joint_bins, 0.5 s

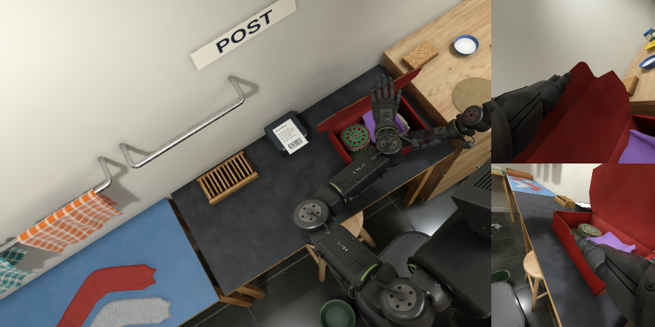R joints 16 78 -72 107 144 -9 -62, 308 -269 42, -18 40 -90, 90 44 2, 25, tips 47 87 62, 22 121 81, 4 128 85, -15 121 82, -34 107 67. L joints 66 4 -97 96 -9 -51 81, 476 -223 247, 46 -39 -80, -54 59 -60, 25, tips 46 -87 62, 23 -120 80, 4 -129 85, -15 -122 81, -33 -105 69. Torso joints 820. Base. Camera 138 340 1502, 38 -10 -92, -67 -72 -19

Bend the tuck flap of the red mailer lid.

128 128 128 128 128 128 128 77 128 128 128 128 128 128 128 128 128 128 128 128 128 129 126 124 129 127 130 123 126 129 66 128 128 128 128 129 129 128 128 128 128 128 128 127 129 130 128 128 128 128
